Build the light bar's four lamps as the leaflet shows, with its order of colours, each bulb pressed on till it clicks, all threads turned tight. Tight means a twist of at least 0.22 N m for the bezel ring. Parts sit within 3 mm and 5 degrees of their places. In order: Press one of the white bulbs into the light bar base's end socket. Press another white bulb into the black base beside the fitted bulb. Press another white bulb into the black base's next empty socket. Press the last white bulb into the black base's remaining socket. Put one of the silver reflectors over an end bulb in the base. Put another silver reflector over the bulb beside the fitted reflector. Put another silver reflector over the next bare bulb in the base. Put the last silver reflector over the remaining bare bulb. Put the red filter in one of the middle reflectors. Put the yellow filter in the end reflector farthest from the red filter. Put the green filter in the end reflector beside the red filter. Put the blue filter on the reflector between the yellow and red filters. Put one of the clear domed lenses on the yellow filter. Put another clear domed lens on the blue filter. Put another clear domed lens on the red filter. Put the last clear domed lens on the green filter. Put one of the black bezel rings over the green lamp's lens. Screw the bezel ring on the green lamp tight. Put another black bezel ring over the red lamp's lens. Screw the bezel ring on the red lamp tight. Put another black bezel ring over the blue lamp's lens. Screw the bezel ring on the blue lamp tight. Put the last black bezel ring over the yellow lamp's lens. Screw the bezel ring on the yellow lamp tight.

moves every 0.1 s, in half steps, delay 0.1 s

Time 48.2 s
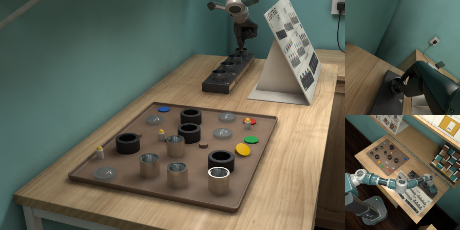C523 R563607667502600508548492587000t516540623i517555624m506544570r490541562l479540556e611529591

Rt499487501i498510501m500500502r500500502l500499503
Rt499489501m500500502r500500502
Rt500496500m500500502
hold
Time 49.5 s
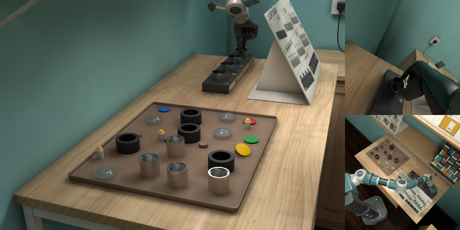C523 R563607667502600508548492587008t515531624i515564625m507544574r490540566l479539559e611529591

R500488496t500504500i500496500
R503488497t500504500i500496500
R504490498t500504500i500496500
R501496497t500502499i500498499
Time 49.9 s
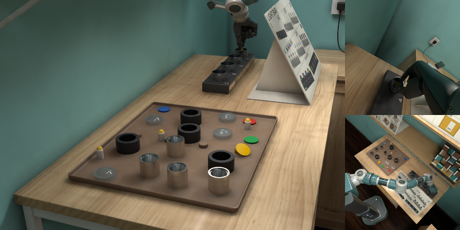C523 R562605667502600508548492587001t515536624i516559625m507544574r490540566l479539559e611528591

R500500496t501513496i502487496m500500498r500501498l500500499
R500506496t500502499i500498499m500499500r500501500l500500501
R502510495t501512496i502488496m500499499r500500498l500500499
R502514495t502514494i503486494m500500497r500500497l501501497
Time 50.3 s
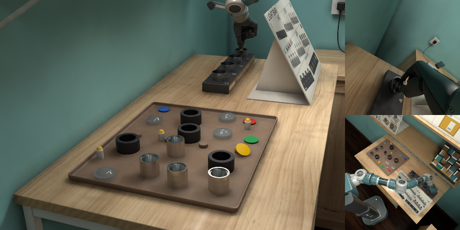C523 R562607667502600508548492587000t516541623i517553624m507543573r490541565l478539559e611529591

R500516496t501506498i501494498m500500497l502501497
R500522496t500501500i499500500m500500497r500500497l501501497
R498526496t499500500i498501500m500500503r500500503l500499503
R498528496t500501500i500498500m500500502r500500502l499499502
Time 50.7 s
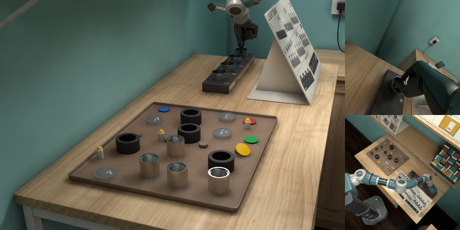C523 R562607667502600509548491587000t515542622i517553624m507543570r490540562l479540556e610530591

Rl500500501
Rm500500499r500500499
R498528496
hold
hold
